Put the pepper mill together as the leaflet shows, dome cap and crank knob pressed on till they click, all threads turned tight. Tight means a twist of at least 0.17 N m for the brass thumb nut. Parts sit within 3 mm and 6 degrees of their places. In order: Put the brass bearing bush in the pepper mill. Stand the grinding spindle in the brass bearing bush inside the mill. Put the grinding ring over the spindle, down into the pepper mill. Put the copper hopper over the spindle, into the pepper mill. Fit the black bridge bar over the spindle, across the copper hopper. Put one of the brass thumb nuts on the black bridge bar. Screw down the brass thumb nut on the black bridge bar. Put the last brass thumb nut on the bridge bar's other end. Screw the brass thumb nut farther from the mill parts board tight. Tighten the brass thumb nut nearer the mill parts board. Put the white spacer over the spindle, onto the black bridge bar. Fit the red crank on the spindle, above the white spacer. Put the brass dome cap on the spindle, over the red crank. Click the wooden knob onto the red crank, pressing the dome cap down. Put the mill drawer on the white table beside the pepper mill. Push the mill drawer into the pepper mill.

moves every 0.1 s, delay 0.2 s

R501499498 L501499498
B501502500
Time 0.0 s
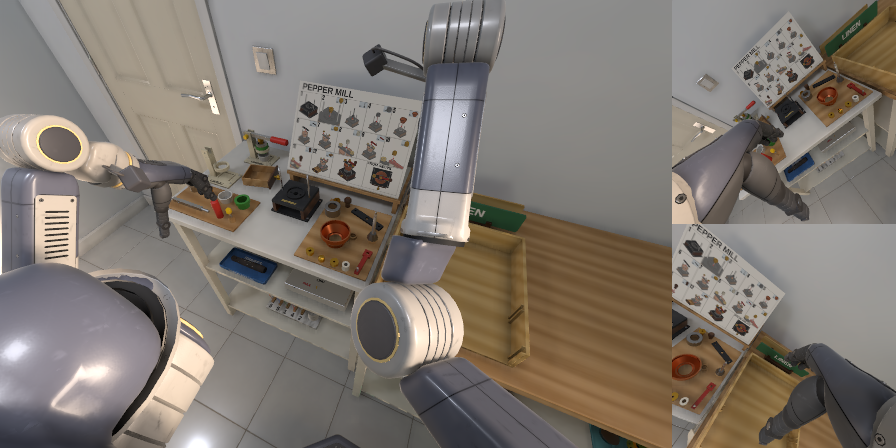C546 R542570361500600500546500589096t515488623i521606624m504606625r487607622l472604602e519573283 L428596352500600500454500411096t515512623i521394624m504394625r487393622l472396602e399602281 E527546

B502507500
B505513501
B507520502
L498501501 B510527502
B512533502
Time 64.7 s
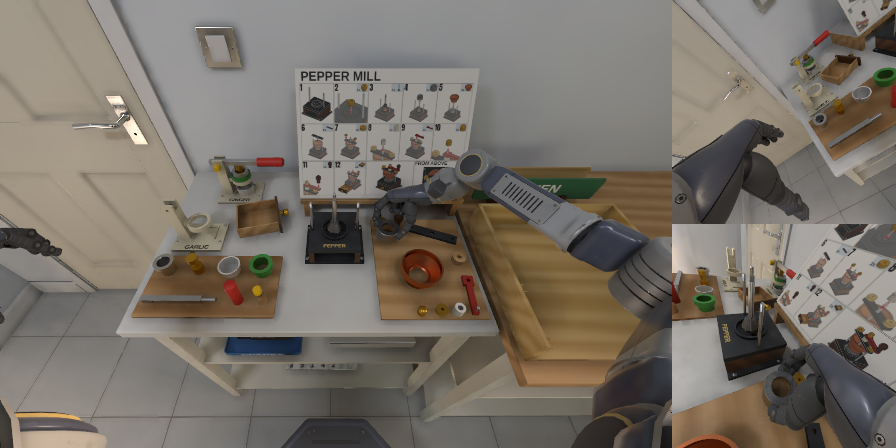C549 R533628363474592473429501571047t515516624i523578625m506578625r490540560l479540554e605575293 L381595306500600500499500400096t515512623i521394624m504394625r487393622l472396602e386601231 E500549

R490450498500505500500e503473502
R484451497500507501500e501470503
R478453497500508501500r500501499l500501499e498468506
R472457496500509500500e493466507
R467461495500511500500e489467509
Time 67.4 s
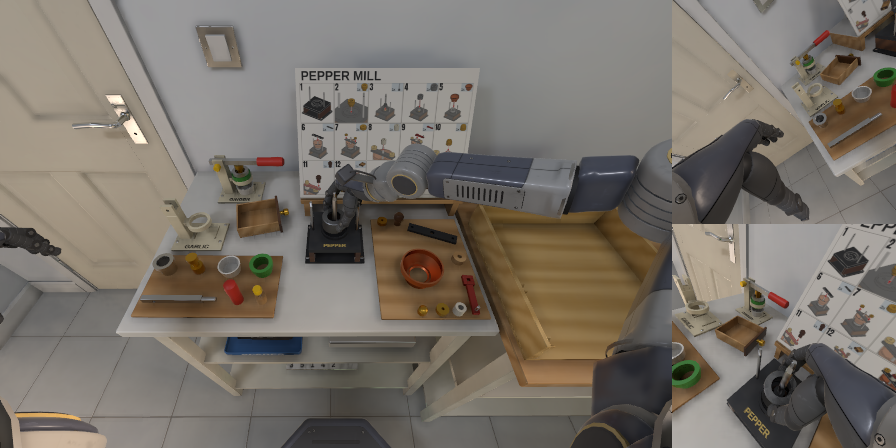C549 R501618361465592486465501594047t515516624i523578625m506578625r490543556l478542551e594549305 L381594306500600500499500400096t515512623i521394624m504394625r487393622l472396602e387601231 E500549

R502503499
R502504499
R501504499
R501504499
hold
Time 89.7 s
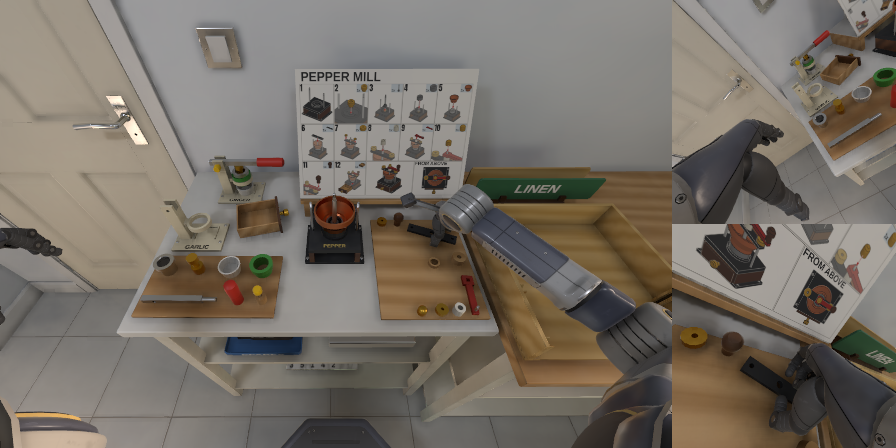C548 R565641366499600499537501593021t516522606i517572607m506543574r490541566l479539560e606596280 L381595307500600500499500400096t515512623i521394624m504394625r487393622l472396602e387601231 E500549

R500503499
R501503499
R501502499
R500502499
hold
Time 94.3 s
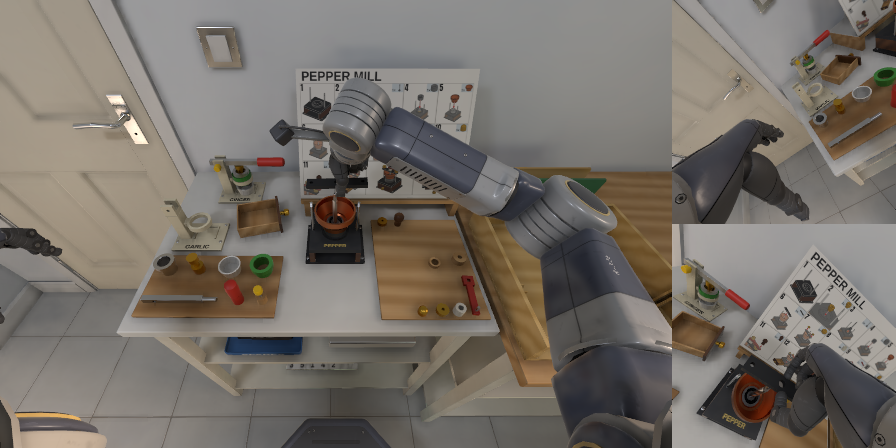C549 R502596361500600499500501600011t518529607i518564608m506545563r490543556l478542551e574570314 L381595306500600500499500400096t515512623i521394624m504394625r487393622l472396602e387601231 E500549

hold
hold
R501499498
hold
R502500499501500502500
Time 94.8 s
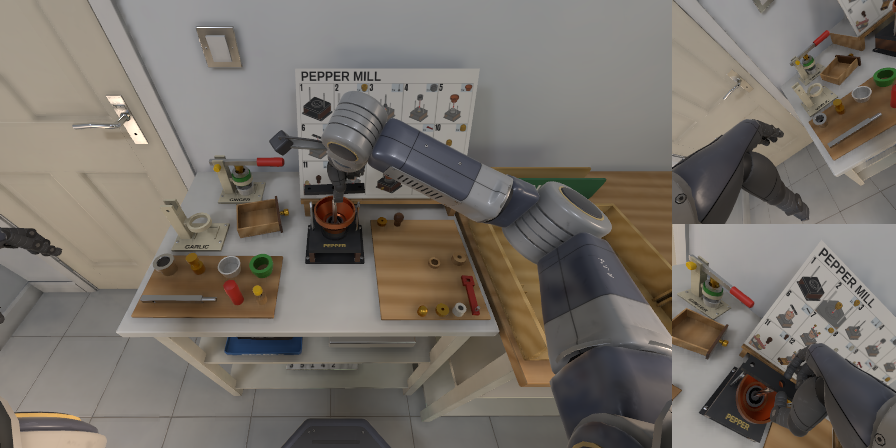C549 R502598360499600499499501600011t518529607i518564608m506545563r490543556l478542551e575572313 L381595306500600500499500400096t515512623i521394624m504394625r487393622l472396602e387601231 E500549

R502500499502499504500
R502500499502499505500
R502501499502499504500
R501502499
R501504499500500501500t499504498i502491496
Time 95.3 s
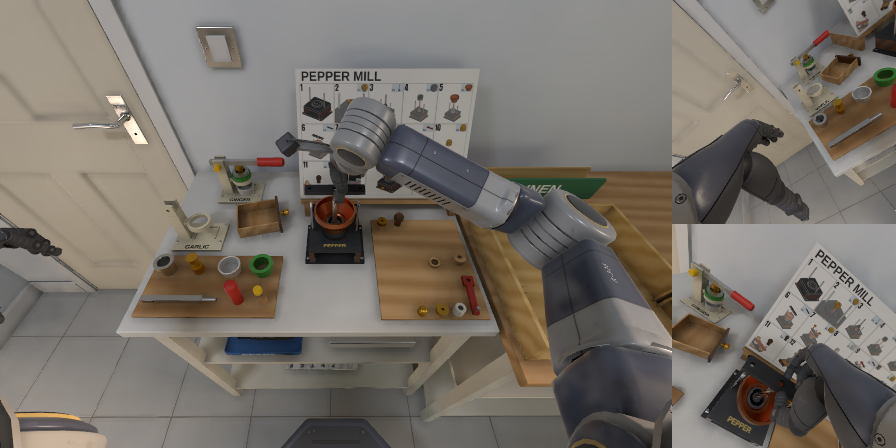C549 R502599361493600502498498600011t518529607i518564608m506545563r490543556l478542551e578575312 L381595306500600500499500400096t515512623i521394624m504394625r487393622l472396602e387601231 E500549

R501508499
R501511499
R501512499
R501511499e503504498
R501505499
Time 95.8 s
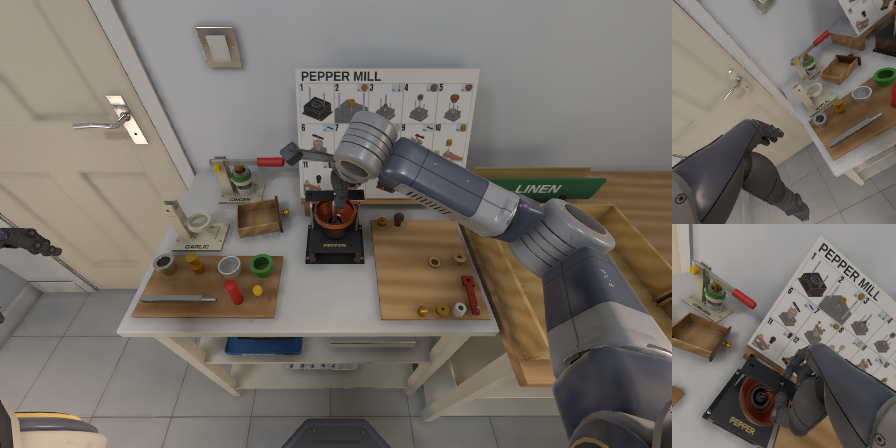C549 R502604361493600502498498600011t518529607i518563608m506545563r490543556l478542551e578578311 L381595306500600500499500400096t515512623i521394624m504394625r487393622l472396602e387601231 E500549

hold
R501499498
hold
hold
R501500499500502501500
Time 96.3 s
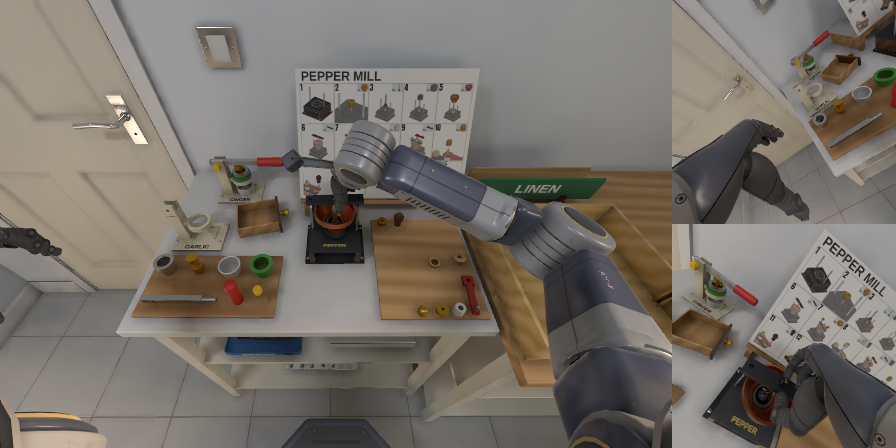C549 R502606361492600502498498600011t518529607i518563608m506545563r490543556l478542551e579578310 L381595306500600500499500400096t515512623i521394624m504394625r487393622l472396602e387601231 E500549

R501500500500503502500
R501502499
R501504499500501501500
R501505499
R501504499
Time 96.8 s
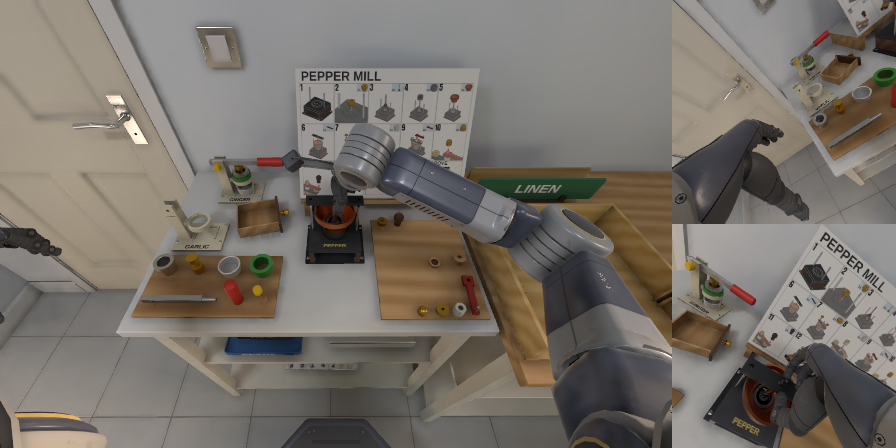C549 R502607361491600502501498600011t517529607i518563608m506545563r490543556l478542551e579580310 L381595306500600500499500400096t515512623i521394624m504394625r487393622l472396602e387601231 E500549

R501504499
R501504499
R501505499
R501505499
R501504499
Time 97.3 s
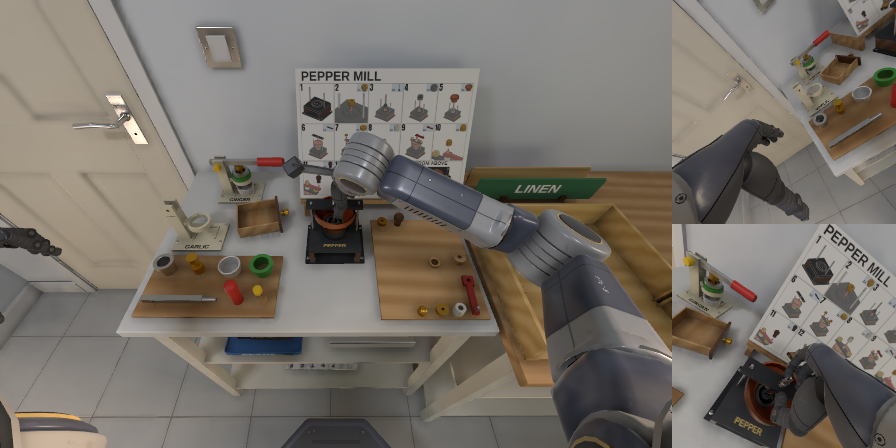C549 R502611361491600502501498600011t517529607i518563608m506545563r490543556l478542551e579582309 L381595306500600500499500400096t515512623i521394624m504394625r487393622l472396602e387601231 E500549

R502504499
R502503499
hold
hold
Ri501493496
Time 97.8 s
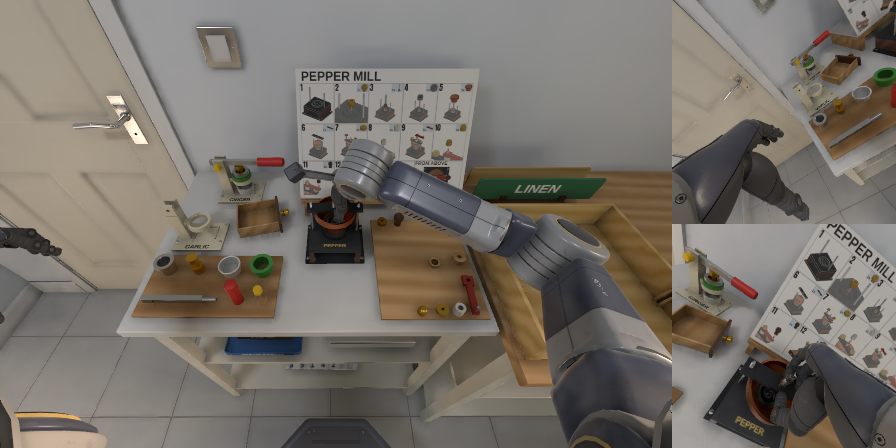C548 R502612361490600502501498600011t517529607i518563608m506545563r490543556l478542551e579583309 L381595307500600500499500400096t515512623i521394624m504394625r487393622l472396602e387601231 E500549

Rt500502499i500497498
Rt500499500i500501500
Rt500498500i500502500
Rt500496500i500503500
Rt500495501i500504500
Rt499495500i499506500m500499504r500498504l500499502
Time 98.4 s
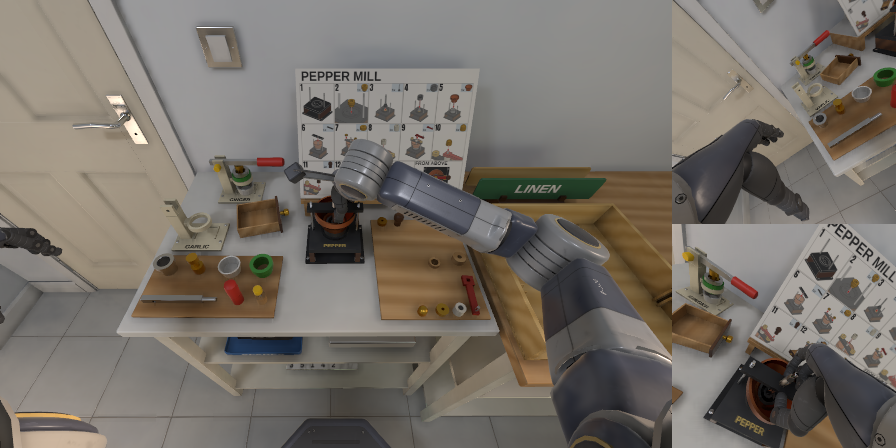C548 R502613361491600502501498600014t517527607i518566608m506545563r490543556l478542551e579583309 L381595307500600500499500400096t515512623i521394624m504394625r487393622l472396602e387601231 E500549

Rt499498500m500500506l501498505
Rm500500506r500498507l500499504
Rm500500506r500500504
Ri500500499m500499505r500500503l500500502
R501491499r500500502
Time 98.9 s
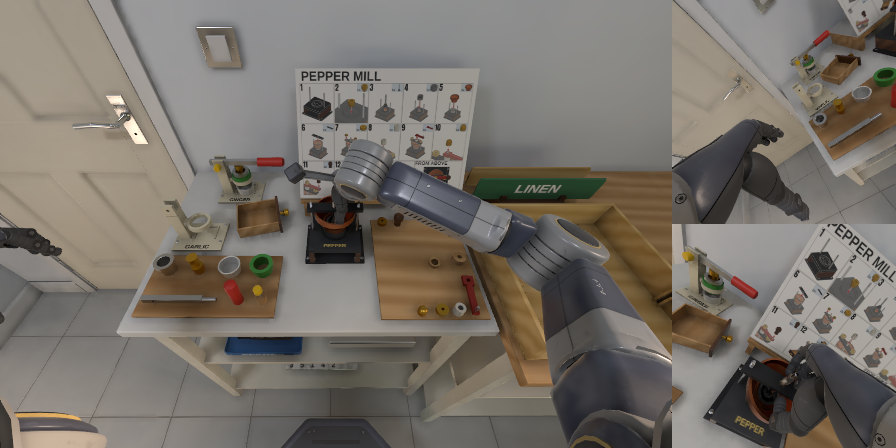C549 R502613361490600502501498600021t517523607i517572608m506545570r490541562l478540556e579583309 L381595307500600500499500400096t515512623i521394624m504394625r487393622l472396602e387601231 E500549

R501481499m500499502r500500502l500500502
R500473498r500500502e496482507
R500470498l501500501
R501475499500499499500r500499501
R501483500500498498500l501500501
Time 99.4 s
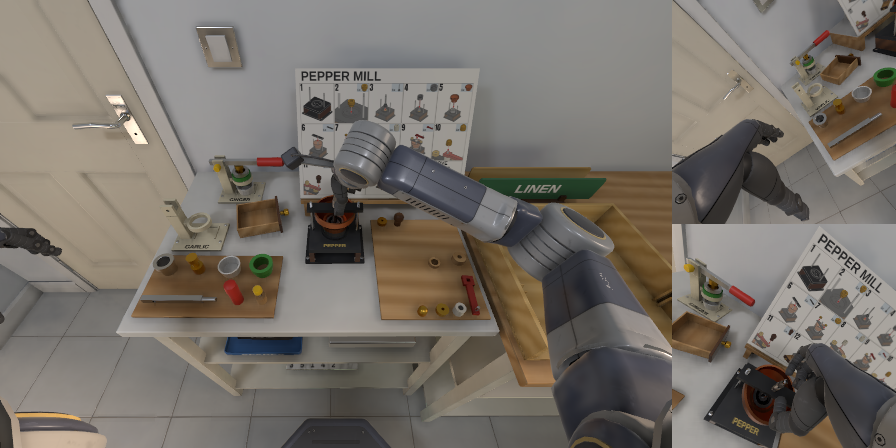C549 R502602361490600502502498600020t516523607i517571607m506543574r490541565l478540558e578577311 L381595307500600500499500400096t515512623i521394624m504394625r487393622l472396602e387601231 E500549

R503490501500495497500l500499501
R506495502500491495500
R511499503501488492500
R514503504501487491500
R516506505501486491500
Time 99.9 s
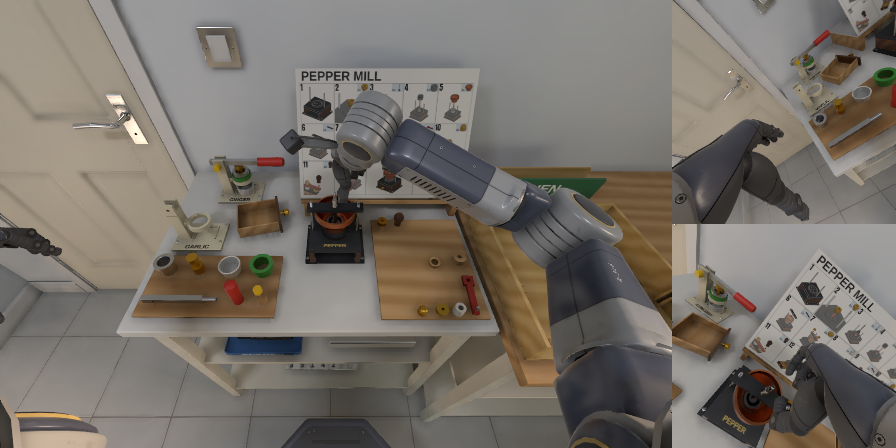C549 R504597362499600502488498599020t516523607i517571607m506543574r490540566l478539559e579573312 L381595307500600500499500400096t515512623i521394624m504394625r487393622l472396602e387601231 E500549

R517508507502485491500e513497495
R518511506503485490500e514498494
R519512506504485491500e516501492
R519513506504485491500
R520513506504486491500
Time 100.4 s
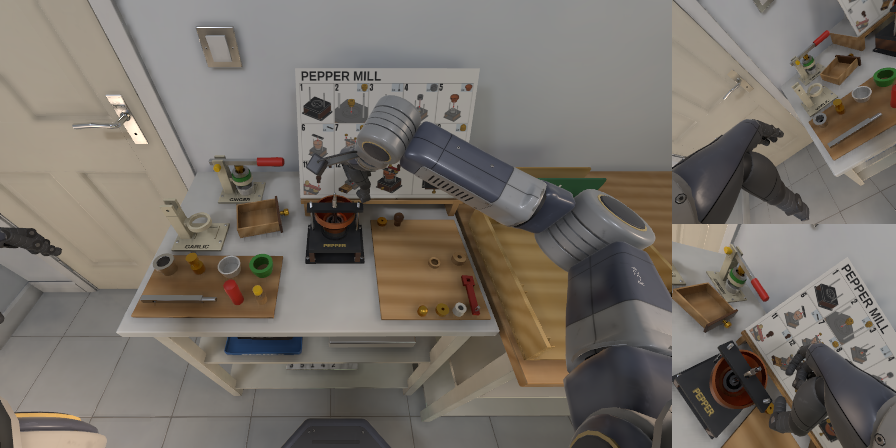C549 R514603366516598508461499592020t516523607i517571607m506543574r490540566l478539559e587572308 L381595306500600500499500400096t515512623i521394624m504394625r487393622l472396602e387601231 E500549

R519514506505486492500
R519515506505485492500
R519516506506485492500
R519516505506486493500
R518516505507486493500
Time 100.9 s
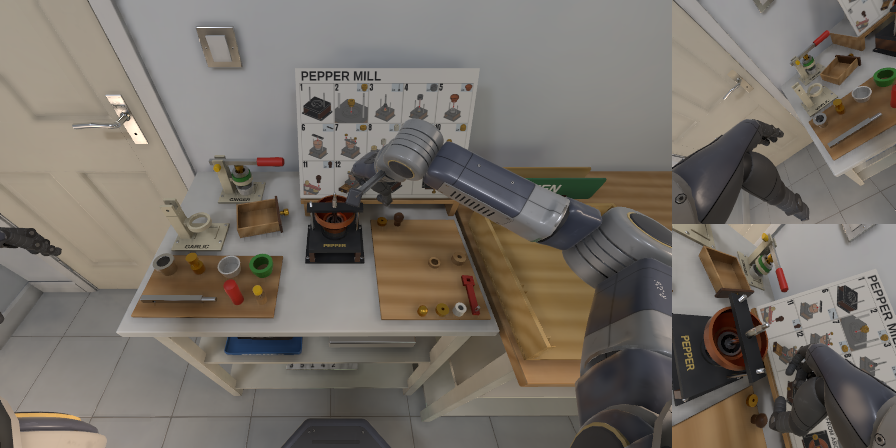C549 R525611370528593523437500577020t516523607i517571607m506543574r490540566l478539559e595575302 L381595307500600500499500400096t515512623i521394624m504394625r487393622l472396602e387601231 E500549

R517517504507485493500
R514516503507486494500e514505486
R510514502506488496500e511504488
R506511500504492497500e507504492
R503509499503495498500
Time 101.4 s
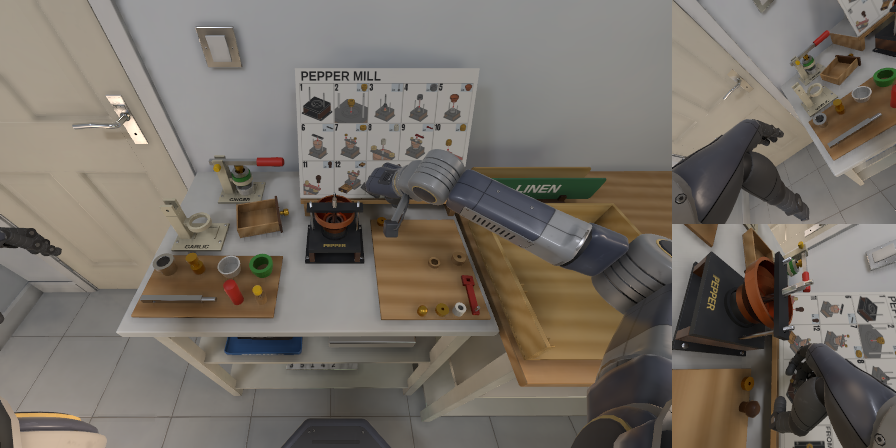C548 R533620374530586542419500558020t516523607i517571607m506543574r490540566l478539559e603579295 L381595307500600500499500400096t515512623i521394624m504394625r487393622l472396602e387601231 E500549

R501505499
hold
R501500499
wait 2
Rt501499502i499502504
Rt501492511i498511514
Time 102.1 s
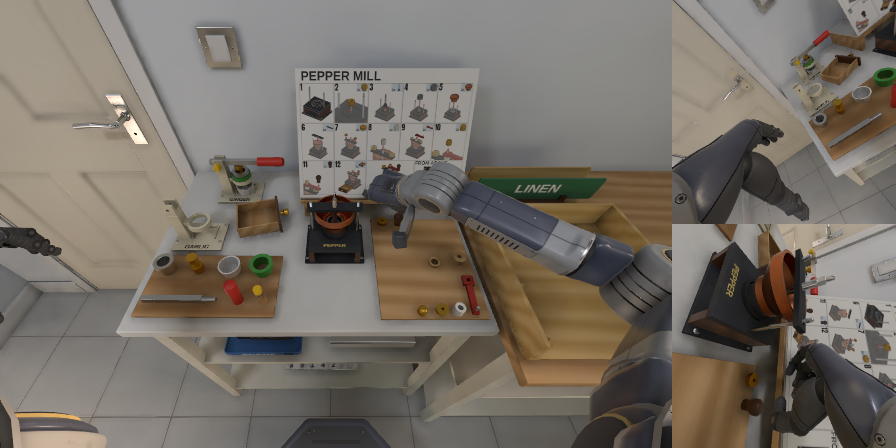C548 R533622374530584545416500555020t516523607i517571607m506543574r490540566l478539559e604580293 L381594307500600500499500400096t515512623i521394624m504394625r487393622l472396602e386601231 E500549

Rt503479517i498524517
Rt499470513i499525511
Rt498476505i501519502
Rt497488499i501509498
Rt498495499
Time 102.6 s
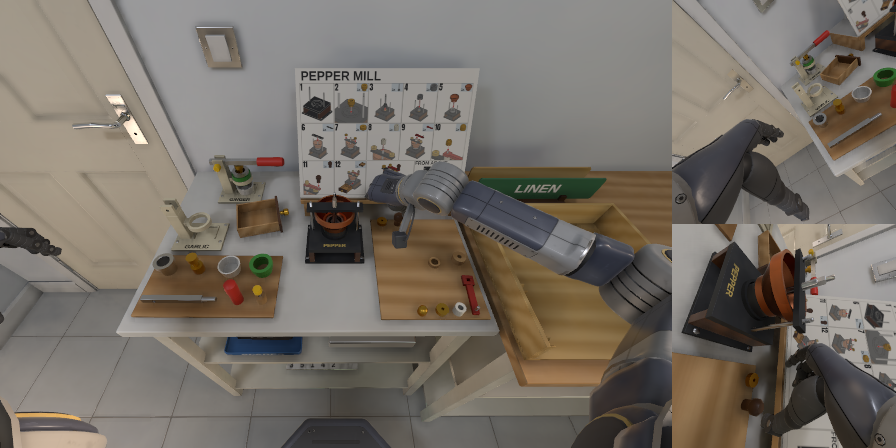C548 R533622374530584545416500555065t517493624i515602625m506543574r490540566l478539559e604580293 L381594307500600500499500400096t515512623i521394624m504394625r487393622l472396602e386601231 E500549

hold
hold
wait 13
R500500499t500508501i499498500
R500501499t500516501i499489500
R501502499t500515501
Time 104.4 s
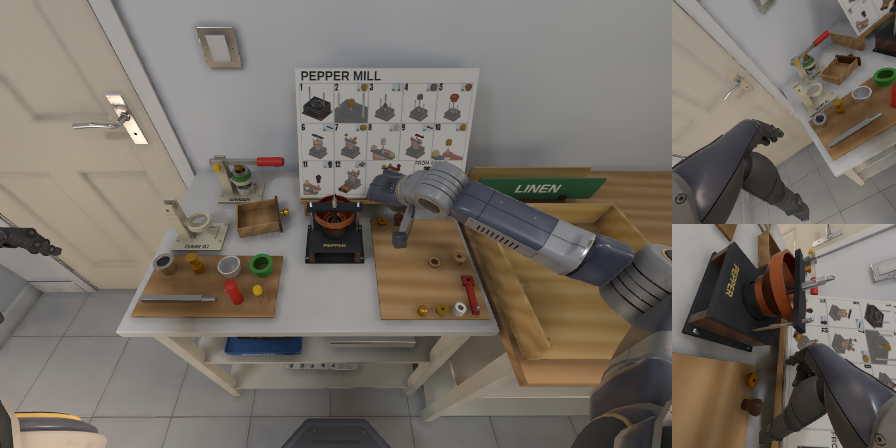C548 R533622374530584545416500555069t515488623i515601625m506543574r490540566l478539559e604580293 L381594307500600500499500400096t515512623i521394624m504394625r487393622l472396602e386601231 E500549

R501502500t500513500i500493499
R500502500t500513500i501491499
R500502499t500513500i500489500
R500502499t500512500i500488500
Rt500505500i500491500
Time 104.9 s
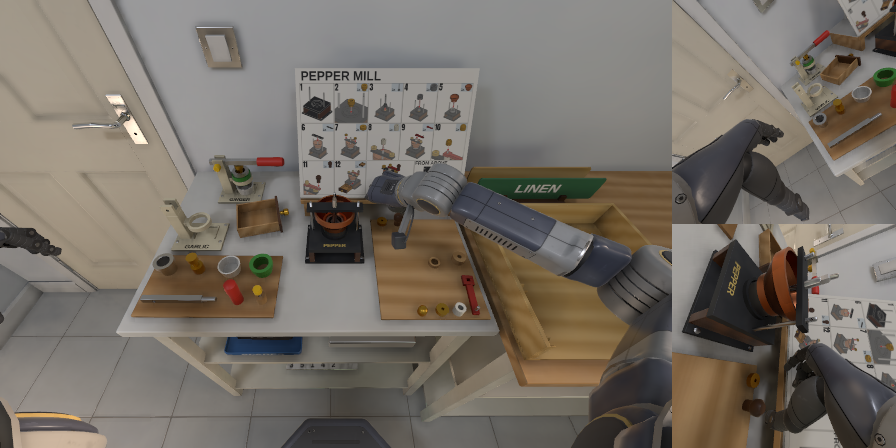C548 R533623374530584545416500555037t515512624i515585625m506543574r490540566l478539559e604581293 L381594307500600500499500400096t515512623i521394624m504394625r487393622l472396602e386601231 E500549

R500502499t501508499i501490499m500500499r500500499l501500499
R500502499t500499500i500497500m500501500r500500501l501500500
R500503499t500502500i500498500
R500504500t500512498i501487498m500500499r500500499l500500499
R500505500t500502500i500498500m500500501r500500499l500500501
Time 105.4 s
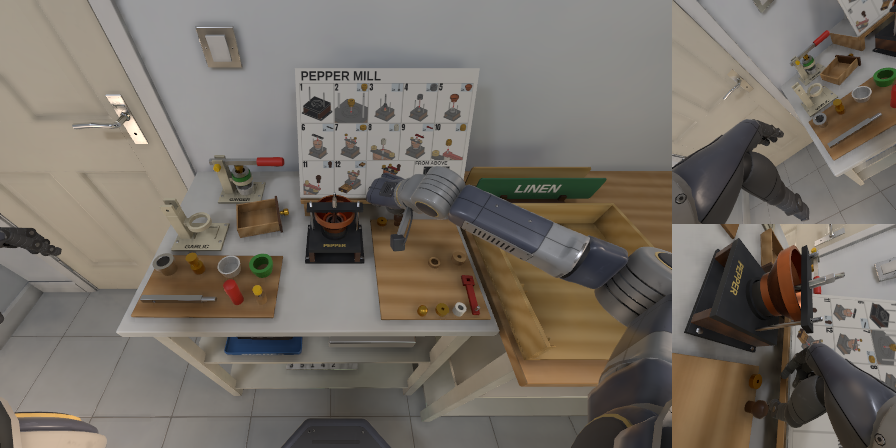C548 R533625374530584545416500555022t515521624i515572625m506544574r490540566l479539559e603582293 L381594307500600500499500400096t515512623i521394624m504394625r487393622l472396602e386601231 E500549

R500505500t501512497i501488497m500500499r500500499l500500499
R500505500t500495501i499506501m500500501r500500501l500500501
R500505499
R500505499
R500505500
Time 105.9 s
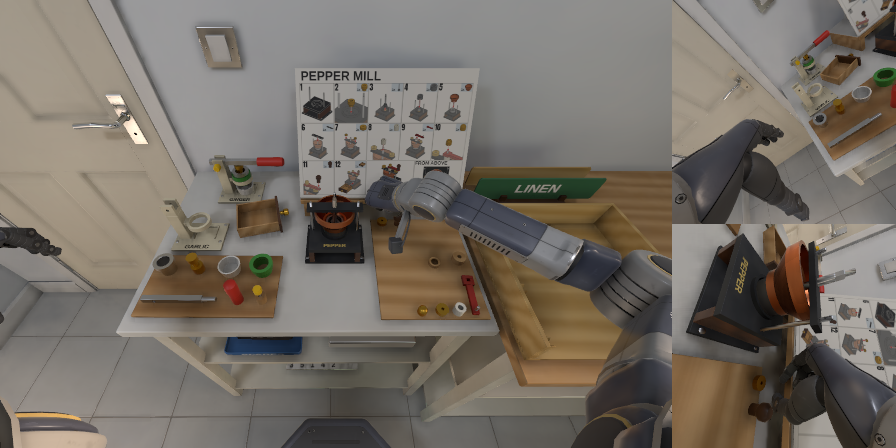C548 R532628375530584545416500555012t515528623i516566624m506544574r490540566l479539559e603584293 L381594307500600500499500400096t515512623i521394624m504394625r487393622l472396602e386601231 E500549

R499506500
R499506499
R500505499
R500505500
R500508500
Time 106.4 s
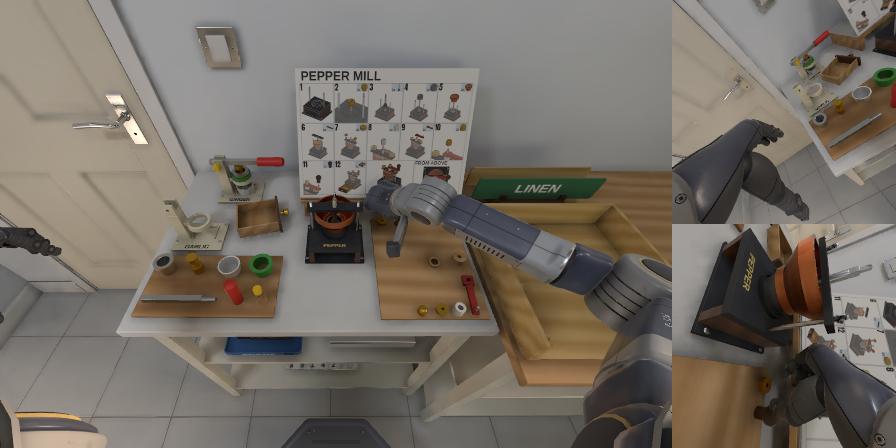C549 R532631375530584545416500555019t515523624i515570625m506544574r490540566l479539560e602586293 L381594307500600500499500400096t515512623i521394624m504394625r487393622l472396602e386601231 E500549

R499511500
R499512500
R500512499e498503500
R501508498
hold
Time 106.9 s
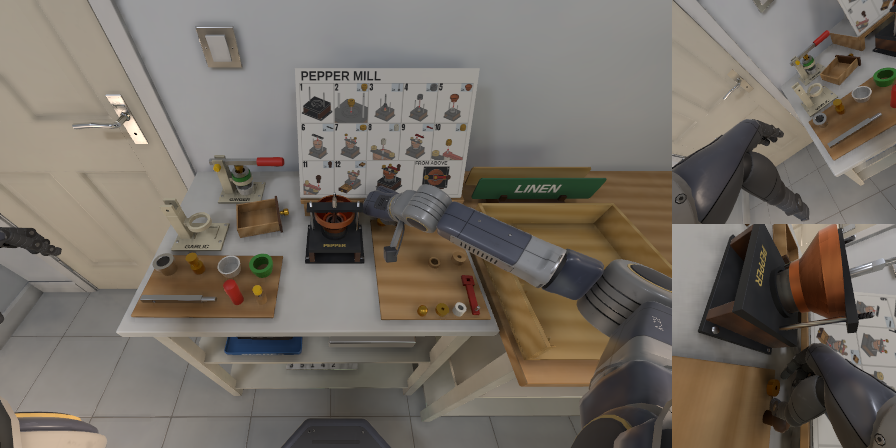C549 R531637375530584545416500555019t515523624i515570625m506544574r490540566l479539560e601589292 L381594307500600500499500400096t515512623i521394624m504394625r487393622l472396602e386601231 E500549

hold
hold
R501499500
R501498500
hold
hold
